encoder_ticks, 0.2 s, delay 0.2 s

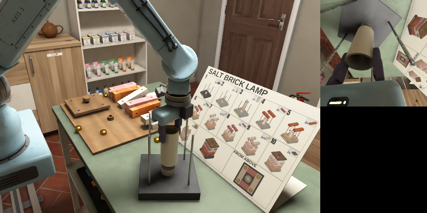R joints 35 37 5 105 -16 45 41, 490 -266 166, 0 0 -100, 99 16 0, 49. Torso joints 574. Base. Camera 119 -720 544, 51 73 -46, 83 -56 2
2447,2466,2099,3241,1870,2556,2511,49,574,0,0,2048

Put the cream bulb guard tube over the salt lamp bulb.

2445,2480,2097,3246,1875,2534,2519,43,574,0,0,2048
